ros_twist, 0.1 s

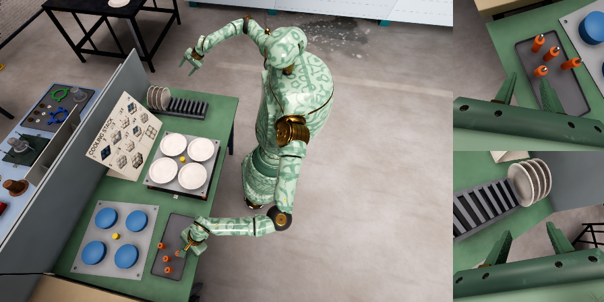R 554 -376 243, 65 0 -76, 70 -39 60, 63. L 509 617 114, 40 35 -85, 66 -75 1, 42. Base. Camera 320 689 1127, 0 -49 -87, -100 3 -2

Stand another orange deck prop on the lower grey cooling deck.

right_twist: {linear: {x: 0.000, y: 0.000, z: 0.000}, angular: {x: 0.00, y: 0.00, z: 0.00}}
right_gripper: {position: 0.063}
left_twist: {linear: {x: 0.000, y: 0.000, z: 0.000}, angular: {x: 0.00, y: 0.00, z: 0.00}}
left_gripper: {position: 0.042}
cmd_vel: {linear: {x: 0.063, y: 0.162}, angular: {z: -0.46}}
